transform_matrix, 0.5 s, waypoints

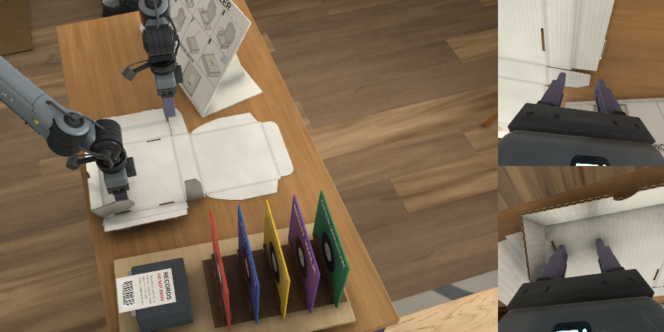R 321 -214 15, 0 0 -100, -90 44 0, 56. L 178 32 43, 7 -4 -100, -87 48 -9, 56. Base. Camera 1112 -497 1181, -45 39 -80, 65 76 1
right matrix: -0.440 -0.898 0.000 0.321 -0.898 0.440 0.002 -0.214 -0.002 0.001 -1.000 0.015; gripper: 0.056
left matrix: -0.484 -0.872 0.073 0.178 -0.875 0.482 -0.045 0.032 0.004 -0.085 -0.996 0.043; gripper: 0.056
base: 0.000 0.000 0.000

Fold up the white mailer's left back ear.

right matrix: -0.440 -0.898 0.000 0.320 -0.898 0.440 0.003 -0.215 -0.002 0.001 -1.000 0.005
left matrix: -0.485 -0.871 0.073 0.186 -0.874 0.483 -0.044 0.030 0.003 -0.086 -0.996 0.015
